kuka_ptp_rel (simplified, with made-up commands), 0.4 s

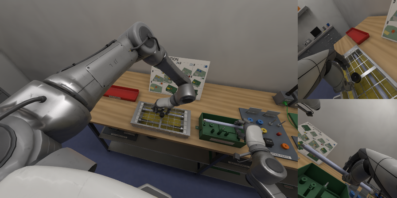R joints 1 45 -34 106 -48 -25 90, 604 -270 171, 66 12 -74, 73 13 67, 11, tips 16 37 134, 26 64 135, 7 64 135, -11 46 61. L joints 93 21 -126 72 -78 77 -18, 574 138 119, -1 0 -100, 15 -99 0, 48, tips 13 -19 134, 26 -83 135, 7 -83 135, -11 -43 72. Torso joints 864. Base. Head 24 49. Camera 127 29 760, 60 26 -75, 40 -92 0

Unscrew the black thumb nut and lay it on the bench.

R: GRIP(0.0)
L: PTP_REL {A1 -2.69, A2 -1.90, A3 -0.31, A4 -4.37, A5 -0.49, A6 -0.49, A7 -1.42}
L: GRIP(35.8)
L: SET_thumb({thumb_x 1.5, thumb_y -5.8, thumb_z 0.0})
L: SET_index({index_x 0.0, index_y 7.4, index_z 0.0})
L: SET_middle({middle_x -0.8, middle_y 7.2, middle_z 0.0})
